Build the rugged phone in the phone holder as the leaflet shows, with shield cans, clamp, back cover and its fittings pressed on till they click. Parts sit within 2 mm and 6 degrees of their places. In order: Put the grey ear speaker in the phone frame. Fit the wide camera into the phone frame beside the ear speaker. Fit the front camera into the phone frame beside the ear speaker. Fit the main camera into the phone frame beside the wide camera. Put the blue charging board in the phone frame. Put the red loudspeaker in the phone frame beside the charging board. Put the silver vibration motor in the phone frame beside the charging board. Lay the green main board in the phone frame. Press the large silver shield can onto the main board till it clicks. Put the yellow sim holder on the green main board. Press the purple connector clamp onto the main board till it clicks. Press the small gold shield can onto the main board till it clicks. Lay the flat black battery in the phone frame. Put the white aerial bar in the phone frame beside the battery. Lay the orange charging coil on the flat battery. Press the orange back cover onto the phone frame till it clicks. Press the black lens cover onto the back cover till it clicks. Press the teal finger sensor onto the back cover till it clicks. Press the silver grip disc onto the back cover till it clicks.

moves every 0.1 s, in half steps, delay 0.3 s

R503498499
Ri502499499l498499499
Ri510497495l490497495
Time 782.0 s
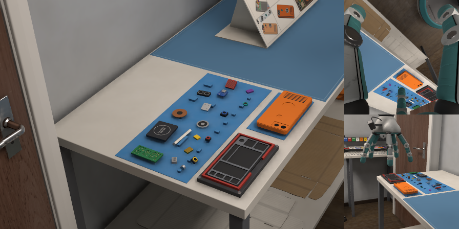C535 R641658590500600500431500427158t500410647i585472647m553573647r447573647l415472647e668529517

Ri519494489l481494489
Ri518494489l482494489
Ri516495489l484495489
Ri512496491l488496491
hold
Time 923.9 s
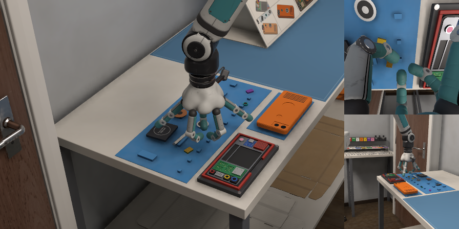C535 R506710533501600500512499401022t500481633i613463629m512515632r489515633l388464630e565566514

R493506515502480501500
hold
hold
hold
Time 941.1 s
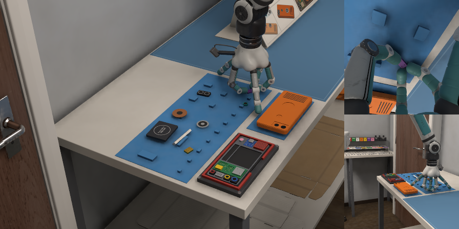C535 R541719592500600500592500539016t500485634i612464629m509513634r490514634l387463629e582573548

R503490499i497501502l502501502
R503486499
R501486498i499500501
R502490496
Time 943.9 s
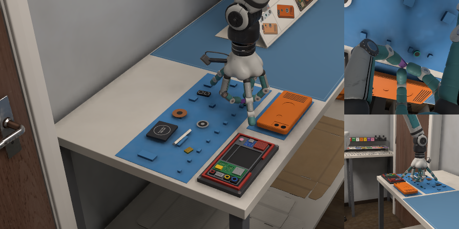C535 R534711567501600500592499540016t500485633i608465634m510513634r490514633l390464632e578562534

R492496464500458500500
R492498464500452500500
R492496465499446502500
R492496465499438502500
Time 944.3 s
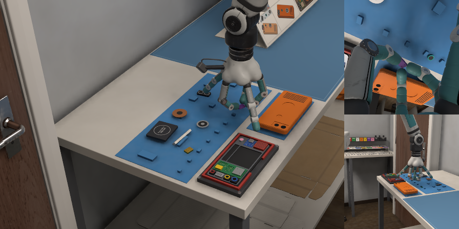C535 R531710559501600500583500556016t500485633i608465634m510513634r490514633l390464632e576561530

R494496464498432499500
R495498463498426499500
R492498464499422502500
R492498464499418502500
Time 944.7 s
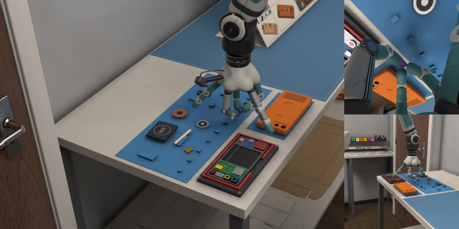C535 R529710551500600500553500585016t500485633i608465634m510513634r490514633l390465632e574559526

R492498464500412500500
R492498465500408500500
R493496466500406500500
R493496466497404501500
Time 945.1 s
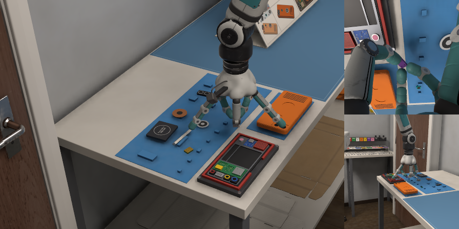C535 R527710543500600500496500600016t500485633i608465634m510513634r490514633l390465632e573559521

R493498466497402501500
R493498466500400500500
R493498466500398500500
R493498468499398502500
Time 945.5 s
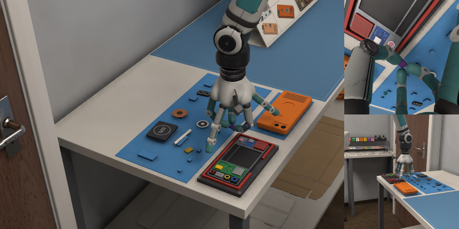C535 R524709536500600499431501573016t500485633i608465634m510513634r490514633l390465632e571558517

R494500469499398502500
R494498469500398500500
R494498471500398500500
R493500473499400502500
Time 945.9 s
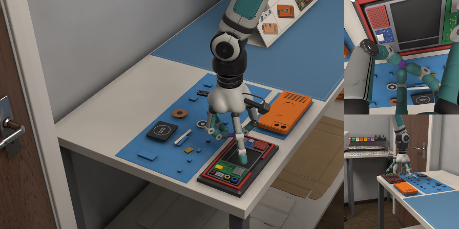C535 R522710528501600499400501504016t500485633i608465634m510513634r490514633l390465632e570558513

R495500473497402501500
R496498474500406500500
R496498474500408500500
R496500476500412500500
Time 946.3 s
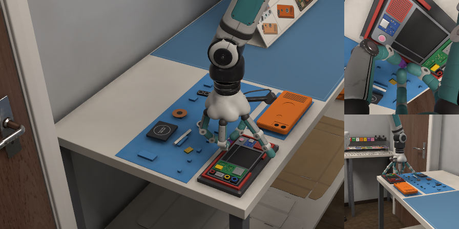C535 R520710522500600500426500433016t500485633i608465634m510513634r490514633l390465632e569558509

R497500479500416500500
R498500479499420502500
R498500481499426502500
R497500483500432500500
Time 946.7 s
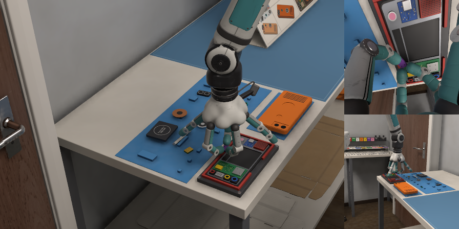C535 R519710516501600500488500401016t500485633i608465634m510513634r490514633l390465632e567559505

R499500484500436500500
R500500487500444500500
R501500487500450500500
R501502489500458500500
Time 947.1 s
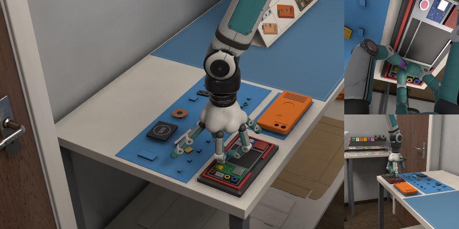C535 R517710512501600500544500410016t500485633i608465634m510513634r490514633l390465632e567559503

R499502493499466502500
R500500496499476502500
R502500496500484500500
R503500497500492500500
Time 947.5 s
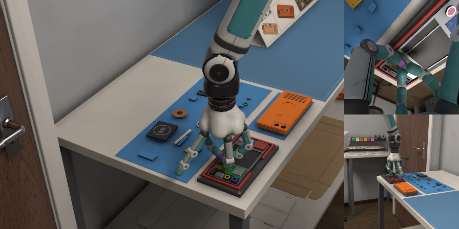C535 R517711509501600500575499434016t500485633i608465634m510513634r490514633l390465632e566560501

hold
hold
R502502501501496498500
R504508502503494497500
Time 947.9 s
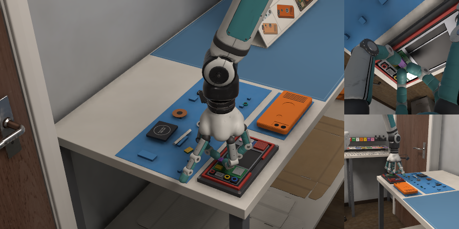C535 R516712508501600500583500445016t500485633i608465634m510513634r490514633l390465632e566560501

R504510502503496499500
R502508501
hold
hold
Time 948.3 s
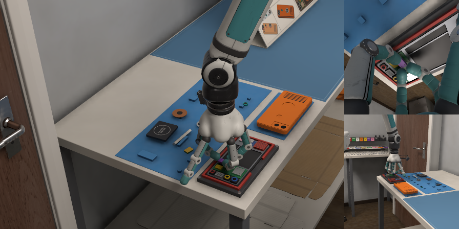C535 R517713508502600501585499447016t500485633i608465634m510513634r490514633l390465632e565561501

hold
R504498500497498501500
hold
R504498500497498501500
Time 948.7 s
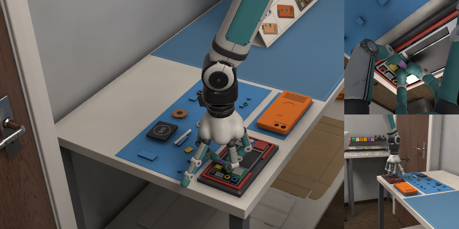C535 R516714508502600502585499447016t500485633i608465634m510513634r490514633l390465632e564562501

hold
R503498499
hold
hold
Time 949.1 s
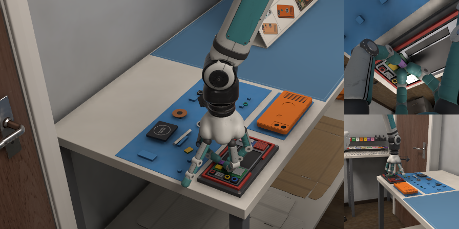C535 R517714508501600500586499448016t500485633i608465634m510513634r490514633l390465632e564562501

hold
Rt500501499m499500499
Rt500500501m500499500r500499500
Rt500499500m500501500r500501500
Rm501501500r499501500
Rt500498500m501502500r499502500
Rt500496500i502499498m502503500r498503500l499500499
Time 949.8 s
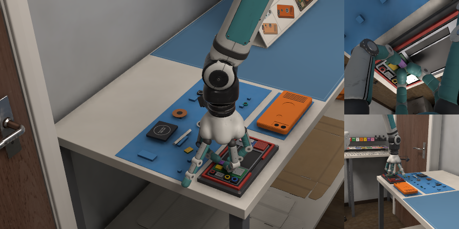C535 R517714508501600500586499448016t500485634i608465634m510513633r490514633l390465632e564562501

Ri503499497m501502500r499501500l498499498
Rt500498499i504499496m501501499
R502496501l498499498
R502492501i503499498
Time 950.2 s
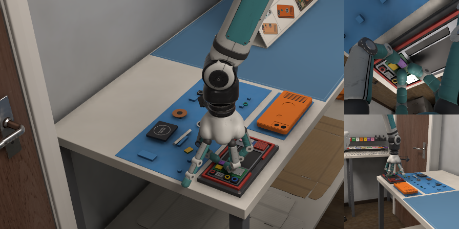C535 R517714508501600500586499448022t500482633i608465633m511515633r489516633l390465632e564562501

R503490499
R504490500
R502492501
hold
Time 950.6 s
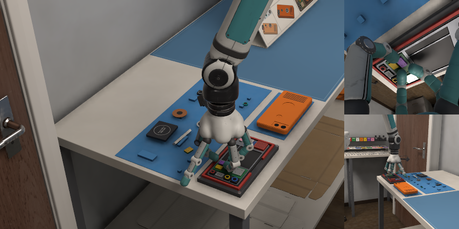C535 R517713508501600500586499448023t500481633i613463629m511516632r489516633l388464630e565561501

hold
hold
Rt500503500m498497500r502497499
Rt500505500m497496500r503495499
R502500501501500503500t500505500r503496500
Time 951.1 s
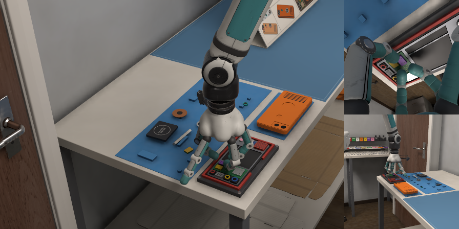C535 R517712508501600500586499448023t500481633i613463629m512516632r489516633l387464629e565561501

Rt500505500m497496500r503496500
R503500499t500505500m497496500r503496500
R503502499t500505500m497496500r503496500
R504506502t500505500m497496500r503496500
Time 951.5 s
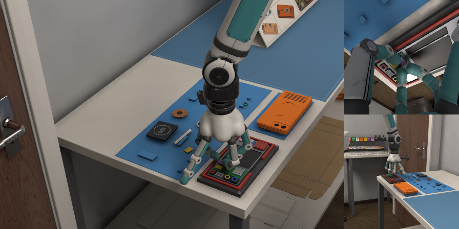C535 R516713508500600500586500448013t500485633i613463629m509512633r491512633l387464629e565561501

R504510502t500505500m497496500r504496500
R502514501t500505500m496495501r504495501
R502520501m495496502r505496502
R502526501t500507494i498501501m494495494r506495494l501500501
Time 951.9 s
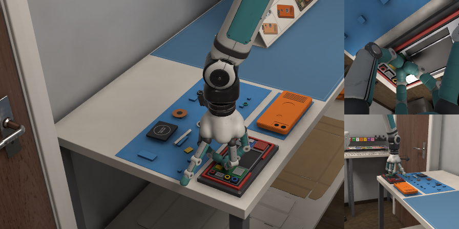C535 R516714508500600500586500448003t500492633i613463629m507508633r493507633l387464629e565561501

R502534501t500515487i496501504m490490488r510490488l504501504
R504538502t500520481i494502505m487486483r514486483l506502505
R504536502t500518484i494502505r513487486l507502506
Ri492503507m488487487l506502505
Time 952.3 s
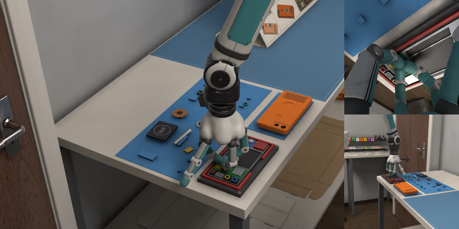C535 R516714508500600500586500448000t500494632i611464630m507505632r494504632l388464630e564562501

Rt500517486i495502503m488487488l506502505
Ri498501501l506502505
Ri498500501
Ri494502504
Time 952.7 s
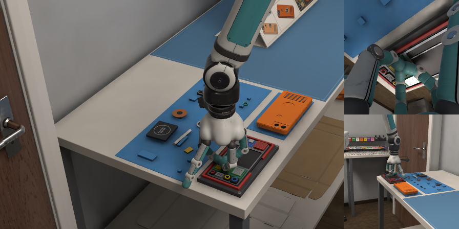C535 R516715508499600500586501448000t500495629i602467639m506504629r494504629l395466636e564563501

hold
hold
R506506501i499500500r512487488
R504482502498502499500t500510492i502499499m492492493r508492493l497499498
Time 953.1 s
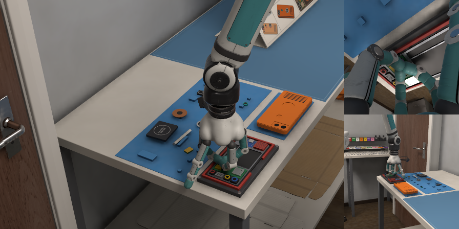C535 R516715508499600500586501448000t500495629i597468641m506504629r494504629l400467640e564563501

R493474515500514500500t500496498i510497493m500503499r501503499l491497493
R481474533500530500500t500486501i512496492m505511501r495511501
R462484555500548500500t500487502m505511502r495512502
R448492571500562500500t500490502i509497492l496499496
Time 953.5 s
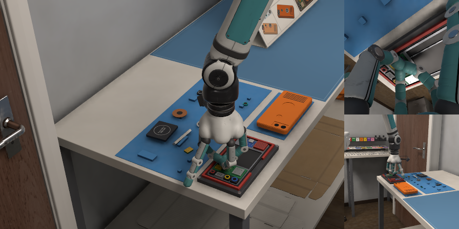C535 R515713509500600500585500447000t500495631i597468642m506504631r494504631l399467639e565562501

R443498577500568500500i507498494l496499496
R444500575500568500500
R456502559502554501500l498499498
R471504540502536501500
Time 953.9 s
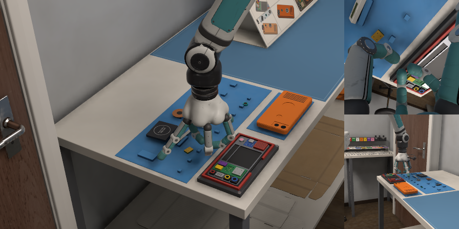C535 R506710522500600500557499418020t500481633i609465633m511514632r489515633l392465634e564564507

R486504520501518503500
hold
hold
R503498499500500500500
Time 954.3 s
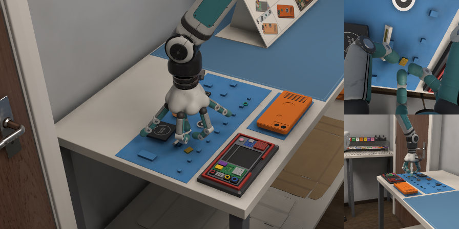C535 R497711533501600500525500403022t500480632i613463629m511515633r489516633l393465634e562571513

hold
hold
Rm495494501l493498494
hold
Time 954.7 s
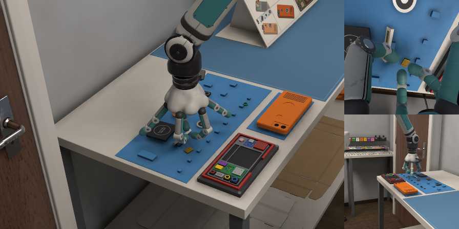C535 R497712534500600500524500403022t500480632i613463629m511515633r489516633l393465634e561572514

Rm496495501
Rm500499503
Rm501501504
Rm502502504
Rm502502504
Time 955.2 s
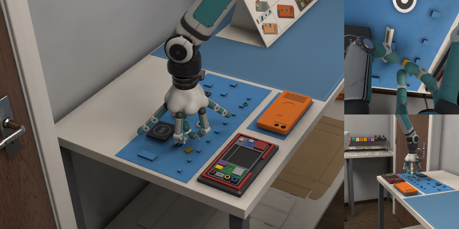C535 R497712534500600500524500403018t500480632i613463629m507510634r489516633l388464630e561572514

Rm502503504
Rm502503504
Rm502503504
Rm502503504
Rm502503504
hold
R502506501m501501501
R502514501
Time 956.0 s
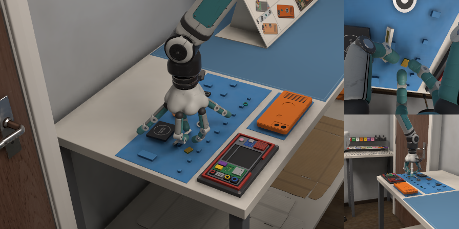C535 R497712534500600500524500403023t500480632i613463629m512517645r489516633l387463629e561572514

R502516501
R500514500500498500500
R498508495
R494500489500500500500
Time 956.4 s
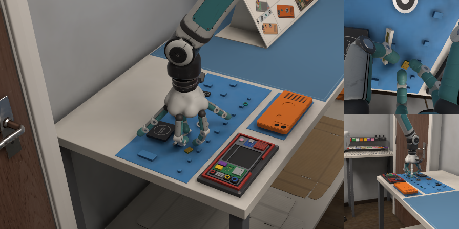C535 R497714534500600500524500403024t500480632i613463629m513518647r489516633l387463629e561573514

R493498486
R493498486
R493498486
R492498488
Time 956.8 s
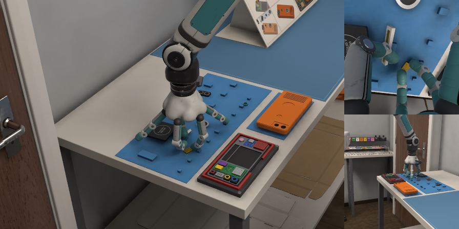C535 R495716532500600500524500403025t500480632i613463629m513518647r489516633l387463629e560575514

R492498488
R493498486
R493498486
R492498488
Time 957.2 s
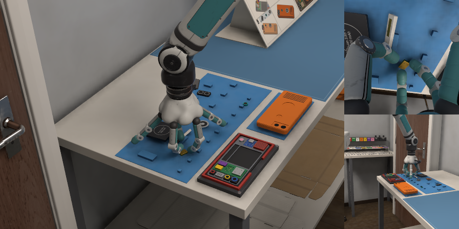C535 R493716529501600500524500403025t500480632i613463629m513518647r489516633l387463629e559576512

R492496488
R491496487
R491498485
R495498487
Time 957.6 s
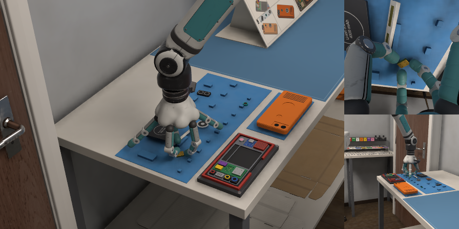C535 R491716526501600500524500403024t500480632i613463629m513518647r489516633l387463629e558577510

R499494493
R502488501
R504484502
R504484502
